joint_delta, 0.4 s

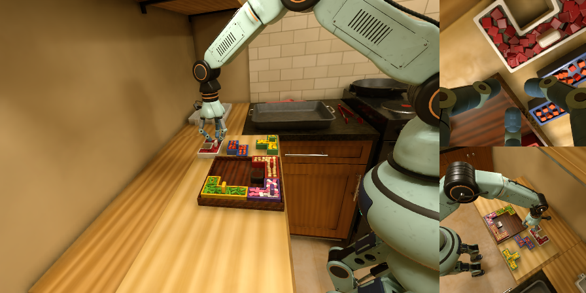R joints 4 39 80 1 54 132, 574 -37 108, -1 0 -100, -72 -69 0, 28, tips 0 -22 146, 19 11 146, -19 11 146. Torso joints 291. Base. Camera 191 582 439, 46 -76 -46, -88 -46 -11

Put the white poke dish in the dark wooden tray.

R547568387506546720501t500501500i500500500m500500500 B500500500
